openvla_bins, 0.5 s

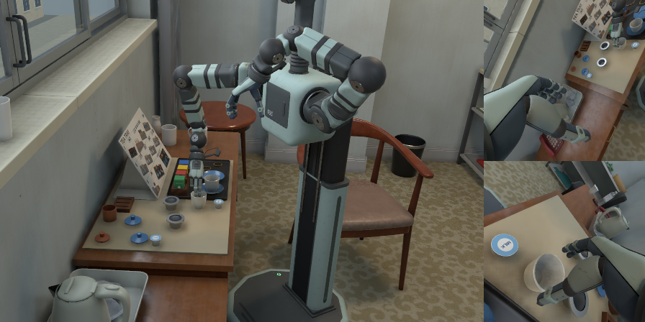R -177 114 2024, -5 90 43, -1 43 -90, 77, tips 12 -5 105, 20 84 106, 5 84 105, -8 34 55. L 17 -136 1428, 12 92 36, 93 3 -38, 70, tips 13 2 105, 17 -81 105, 3 -81 105, -11 -81 102. Base. Camera 1678, 4 -91 -42

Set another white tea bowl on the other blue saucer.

127 151 137 126 128 127 243 128 128 128 128 128 128 128 128 128 128 128 128 128 128 128 128 128 128 223 128 128 128 128 128 128 128 128 128 128 128 128 128 128 128
